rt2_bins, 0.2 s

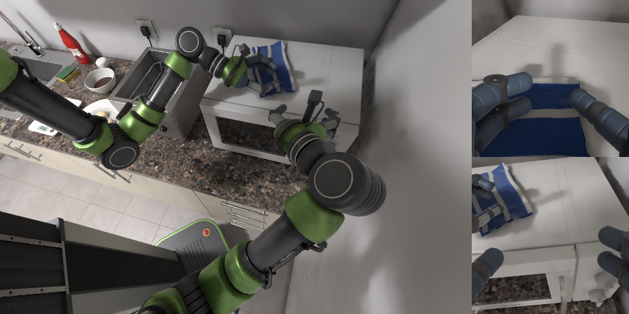R 569 8 1287, 64 61 -47, 69 -72 0, 79, tips 0 -49 145, 12 48 146, -12 47 146. L 613 200 1230, 90 -24 -35, -33 -92 -22, 31, tips 0 25 146, 12 -23 146, -12 -23 146. Camera 320 -214 1669, 15 46 -87, 88 -46 -9

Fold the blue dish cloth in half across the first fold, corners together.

0 128 128 128 128 128 128 94 128 128 128 128 128 128 128 128 128 129 128 113 128 128 128 192 128 128 128 128 128 128 128 128 128
